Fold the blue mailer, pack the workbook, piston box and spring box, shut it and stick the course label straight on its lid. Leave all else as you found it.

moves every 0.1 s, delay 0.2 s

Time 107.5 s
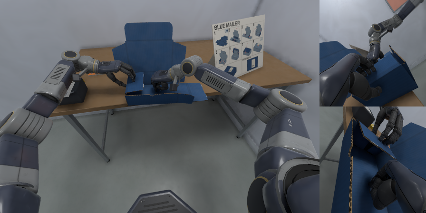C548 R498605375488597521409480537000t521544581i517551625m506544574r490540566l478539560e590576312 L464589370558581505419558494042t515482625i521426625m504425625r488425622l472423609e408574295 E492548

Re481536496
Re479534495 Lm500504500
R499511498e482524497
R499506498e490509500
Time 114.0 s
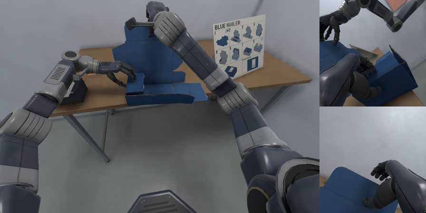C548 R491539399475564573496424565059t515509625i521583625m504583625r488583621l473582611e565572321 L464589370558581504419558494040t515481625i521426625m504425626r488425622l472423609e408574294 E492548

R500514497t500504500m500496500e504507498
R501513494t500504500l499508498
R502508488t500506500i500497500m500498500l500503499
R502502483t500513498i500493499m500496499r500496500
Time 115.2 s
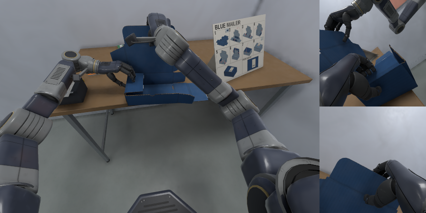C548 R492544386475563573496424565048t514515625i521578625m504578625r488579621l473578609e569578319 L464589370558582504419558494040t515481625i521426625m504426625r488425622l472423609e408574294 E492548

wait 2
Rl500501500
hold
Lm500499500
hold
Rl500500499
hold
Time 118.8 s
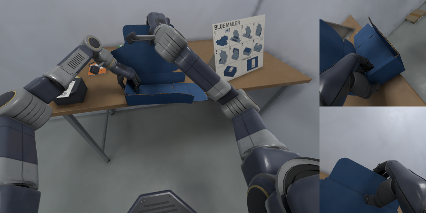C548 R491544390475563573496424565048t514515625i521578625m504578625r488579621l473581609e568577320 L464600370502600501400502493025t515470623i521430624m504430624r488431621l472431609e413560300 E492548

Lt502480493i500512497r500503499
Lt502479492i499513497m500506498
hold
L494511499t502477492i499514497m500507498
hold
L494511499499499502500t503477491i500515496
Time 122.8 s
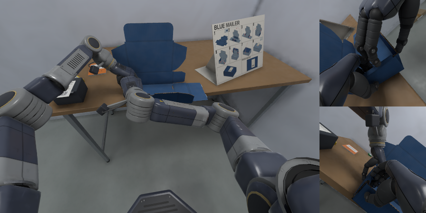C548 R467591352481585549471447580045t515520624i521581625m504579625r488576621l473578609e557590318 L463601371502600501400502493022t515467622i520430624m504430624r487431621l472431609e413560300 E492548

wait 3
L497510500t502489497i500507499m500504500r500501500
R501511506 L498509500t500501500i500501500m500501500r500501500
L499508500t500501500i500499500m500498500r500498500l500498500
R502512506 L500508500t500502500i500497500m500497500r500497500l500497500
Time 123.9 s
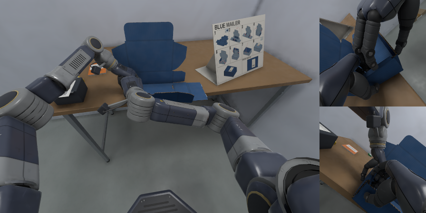C548 R467591353481585550471447580047t516520624i521584625m504579625r488576621l473578609e558590317 L464602370500600500400500492032t514473623i520426624m504426624r487427621l472428609e414560300 E492548

hold
Li500501500
hold
Lt501497500i500502500
Lt502497500
R502511503 Lt502497499
Lm500501500
hold
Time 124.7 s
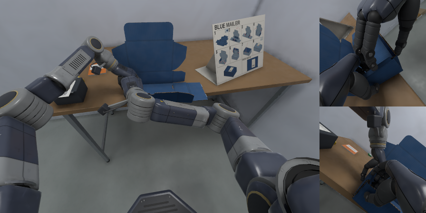C548 R467591353481585550471447580045t516521624i521585625m504577625r488574621l473576609e558590317 L464602370500600500400500492031t515472622i520426625m503425624r487426621l472427609e414560300 E492548

R502510502 Lt501497499
Li500502499m501502499
hold
hold
Li500502500m500501500
Lt501496499
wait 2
L499492503500501494500t501501502i501501501m500499501r500503501
L498485506501501488500t501497501i501503501m500501501
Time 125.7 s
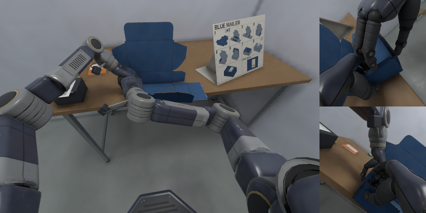C548 R467591352481585550471447580045t516522624i521586625m504577625r488574621l473576609e558590317 L464602370500600500400500492031t515472622i520426624m504426624r487426621l472427609e414560300 E492548

L497485506501500485500t500492499i500505500m500502500
R501510502 L497488503501500483500t500493498i500504499e496508498
L497488502501500482500t499495499m500503500r500503499l500503500e495509496
L498489501501500483500t499498500i500501500m500501500e497512497
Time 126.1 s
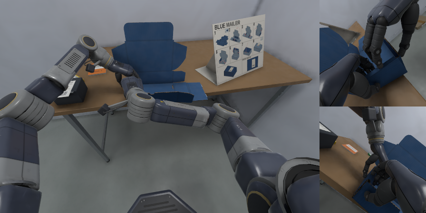C548 R468591352481585550471447580044t516523624i521585625m504577625r488574621l473576609e558590317 L464596372518598501402518493028t516471623i521429625m504427625r487429622l472427609e413563299 E492548

L500494500501500490500t499500500i500499500e498508498
Lt500501500
L501500500i500499500
Lt500506501i500499501m500499501r500496500l500495500
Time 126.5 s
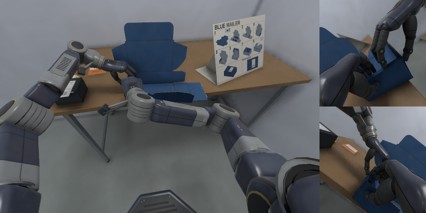C548 R468592352482585550471447580044t516523624i521585625m504577625r488574621l473576609e558591317 L464593372537593503407537494029t515473624i521429625m504428625r487432621l472430609e411566298 E492548

Lt500507501
Lt500507501
Lt500502500
hold
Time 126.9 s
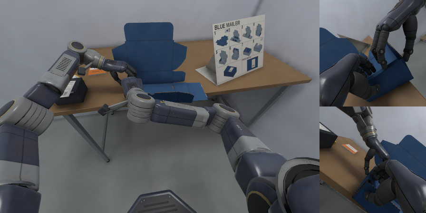C548 R467592352481585550471447580044t516523624i521585625m504577625r488574621l473576609e558591317 L464593372537593503407537494036t515478624i521428625m504427625r487428621l472426609e411566298 E492548

R500500500500500500500
Lt500499500
Rt499502499i500492500
Rt499503499i500491500m500498500r500498500l500498500 Lm500501500
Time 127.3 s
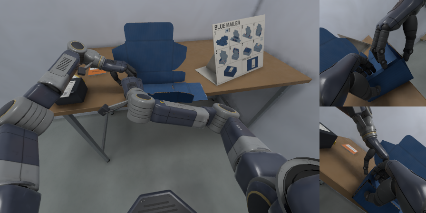C548 R467591352481584551472446579043t516522624i521583625m504577625r488574621l473576609e558591317 L464593372537593503407537493037t515479624i521428626m504427626r487428621l472425609e411566298 E492548

hold
Rt500502500
R501505499498500499500i500491499
R502511500495501498500 L501499498
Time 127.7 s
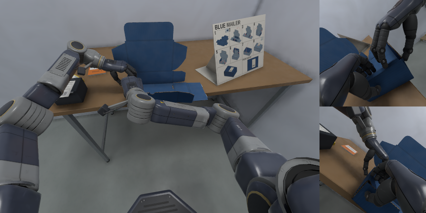C548 R467591352481584551472446579041t516523624i521582626m504576625r488572621l473575609e558590317 L464593372537593503407537493036t515479624i521427626m504427626r487428621l472425609e411566298 E492548

R502512500495501497500 Lm500501499
R500499500501500500500 L500500500
hold
Rt500502500i499491500m500499500r500499500l500498500
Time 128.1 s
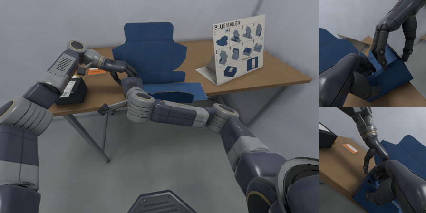C548 R468591352481584551472446579040t516524624i522582625m504576625r488572621l473574609e558591317 L464592372537593503407537493036t515479624i521428626m504428625r487428621l472425609e411566298 E492548

Ri499493500 Lm500500501
Rm500499500
Ri500492499
R501503500
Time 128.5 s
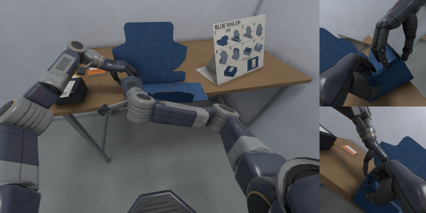C548 R467590352481584551472446579038t516524624i521580626m504575625r488571621l473573609e558591317 L464592372537593503407537493036t515479624i521427626m504428626r487428621l472425609e411566298 E492548

R502510500496501498500 L501500498
R503515500494501497500
R502515501494501497500 L500500499500500499500
hold
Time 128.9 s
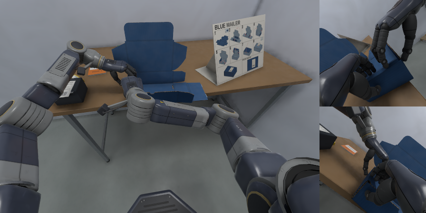C548 R468591352482585549472447580038t516526624i522583625m504574625r488571621l473573609e557591317 L464592372537593503407537493036t515479624i521428626m504428626r487428621l472425609e411566298 E492548

hold
hold
hold
R502514503497501498500 L498499501t500503500i500497500m500497500r500497500l501497500
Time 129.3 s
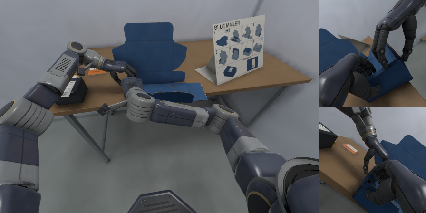C548 R468591352481585549472447580038t516526624i522583625m504574625r488571621l473573609e557591317 L464592372538593503408538493036t515479624i521428626m504428626r487428621l472425609e411567298 E492548

R502514503498501498500 L496499501500500498500t500504500m500496500r500496500l501496500
R501514503498501497500 L496499501t500505500i500495500m500495500r500495500l500495500
R501514504498501497500 L496498501500500497500t500503500i500497500l500497500
R501514504498500498500 L496493501500499494500t500505500i500495500m500496500r500495500l500496500
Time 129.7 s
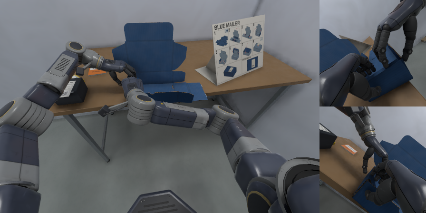C548 R468592352481583552472445579038t516526624i522583625m504574625r488571621l473573609e558592317 L462592372539592503408539493043t515482624i521424626m504424626r487424621l473422609e411567299 E492548

R501514503498500498500 L495489501501498491500t500503500i500497500r500497500
R501513503498501498500 L495486500501498489500t500505500i500495500m500495500r500495500l500495500
R501513503499501498500 L493485499501497489500
R501513503499501498500e502500500 L485484498501494492500t500503500
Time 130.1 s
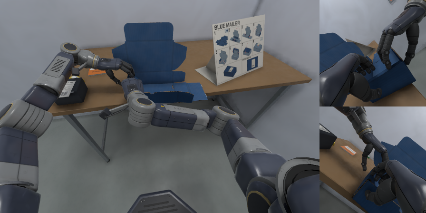C548 R468592352481581555472442576038t516526624i522584625m504574625r488571621l473573609e558593316 L461587373551586505414551492052t515486624i521420626m504420626r487419621l473417609e409569297 E492548

R501513504498501497500 L478482497500490495500t500503500i500497500m500497500r500497500l500498500
R501512504497501497500 L475485497498488497500t500506500i500494500m500494500r500494500l500495500
L477490499496488497500e480501483
L483495501493487497500
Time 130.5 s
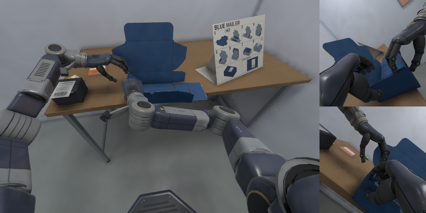C548 R468592353481580558472439574038t516526624i522583625m504574625r488571621l473573609e559592317 L451579372557581513422558478063t515492625i521414626m504414626r487413621l472411609e401572290 E492548

L488498502490486497500
R502512503 L489499503489486496500
L489500503489486496500
L489501503489486497500
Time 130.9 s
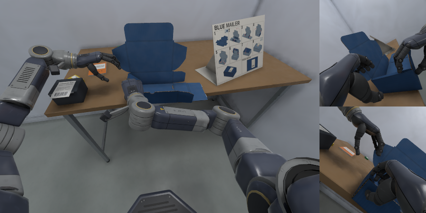C548 R468593353481580558472439574038t516526624i522584625m504574625r488571621l473573609e559593316 L445578373559580513432557454067t515494625i521412626m504412626r487411621l472410609e394573284 E492548

L489500503489486497500e489497488
L489500503489486497500e489495488
L489500503489486497500e490494489
L489500503489486497500
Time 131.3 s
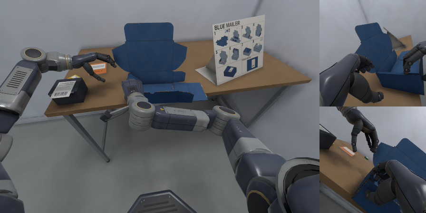C548 R468592353481580558472439574038t516526624i522584625m504574625r488571621l473573609e559593316 L441578374560579513446552434067t515494624i521412626m504412626r487411621l472410609e389572278 E492548

L489500503490486496500
L490500504490486496500
L491500504489486497500
L492500505489486497500
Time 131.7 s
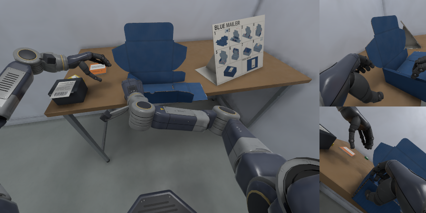C548 R468592353481580558472439574038t516526624i522584625m504574625r488571621l473573609e559593316 L436578375562578513465542416067t515494624i521412626m504412626r487411621l472410609e386570274 E492548

L494500506489487496500
L496500511490489493500e500487502
L499499517491491490500e506493511
L503499522491492487500e511500517
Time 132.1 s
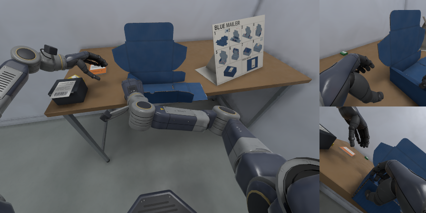C548 R468592353481580558472439574038t516526624i522584625m504574625r488571621l473573609e559593317 L433577378565575512485529405067t515494624i521412626m504412626r487411621l472410609e384564273 E492548

L509500525492493486500
L517500522494495488500
L524499517496497492500
L531499510498498496500
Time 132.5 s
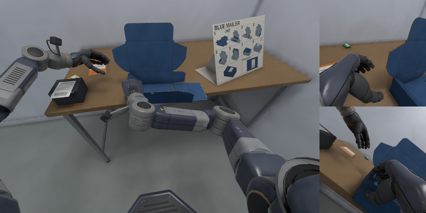C548 R468593353481580558472439574038t516526624i522584625m504574625r488571621l473573609e559593316 L437577388578562511499518402067t515494624i521412626m504412626r487411621l472410609e390565281 E492548

L536499503
L532498493e498494499
L524496485e492492492
L512496483e490494489
